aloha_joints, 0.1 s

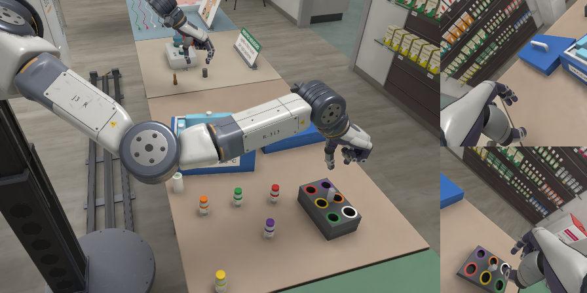R joints 54 40 -38 61 54 -61 0, 718 -394 192, 0 0 -100, 100 9 0, 16, tips 15 25 124, 15 69 125, 6 44 74, -10 40 66, -21 39 60. L joints 97 61 -119 119 45 -48 69, 519 233 193, 0 0 -100, -98 19 0, 52, tips 15 -13 125, 24 -80 125, 6 -80 125, -10 -40 66, -21 -39 59. Torso joints 855. Base. Camera 295 -889 728, 20 75 -64, 96 -27 -1
[1.697, 1.057, -2.080, 2.081, 0.779, -0.845, 1.203, 0.54, 0.015, -0.013, 0.125, 0.024, -0.080, 0.125, 0.006, -0.080, 0.125, -0.010, -0.040, 0.066, -0.021, -0.039, 0.059, 0.947, 0.702, -0.661, 1.066, 0.936, -1.065, 0.006, 0.17, 0.015, 0.025, 0.124, 0.015, 0.069, 0.125, 0.006, 0.044, 0.074, -0.010, 0.040, 0.066, -0.021, 0.039, 0.060, 0.855, 0.000, 0.000, 0.000]

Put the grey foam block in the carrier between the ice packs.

[1.697, 1.057, -2.080, 2.081, 0.778, -0.845, 1.203, 0.54, 0.015, -0.013, 0.125, 0.024, -0.080, 0.125, 0.007, -0.081, 0.125, -0.010, -0.040, 0.065, -0.021, -0.040, 0.059, 0.900, 0.673, -0.662, 1.007, 0.928, -0.983, -0.026, 0.17, 0.015, 0.025, 0.124, 0.014, 0.069, 0.126, 0.006, 0.044, 0.074, -0.010, 0.040, 0.066, -0.021, 0.040, 0.059, 0.855, 0.000, 0.000, 0.000]
